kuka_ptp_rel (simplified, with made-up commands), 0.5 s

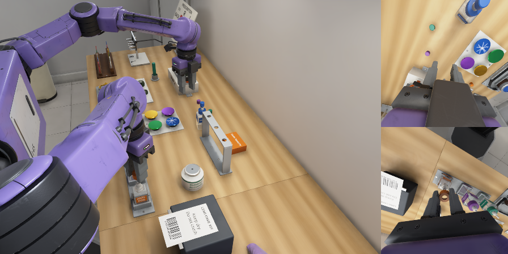R joints 136 49 57 135 88 88 -167, 344 -147 117, 0 0 -100, -56 83 0, 25. L joints 107 35 69 71 -41 -101 -8, 609 230 94, -1 0 -100, -95 -30 1, 35. Torso joints 653. Base. Camera 308 -641 626, 27 74 -61, 94 -35 -1

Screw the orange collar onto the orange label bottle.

R: PTP_REL {A1 -0.04, A2 0.15, A3 0.04, A4 0.11, A5 0.03, A6 -0.18, A7 -0.38}
R: GRIP(0.4)
L: PTP_REL {A1 -7.41, A2 -7.75, A3 0.27, A4 -18.96, A5 -0.38, A6 1.74, A7 -1.07}
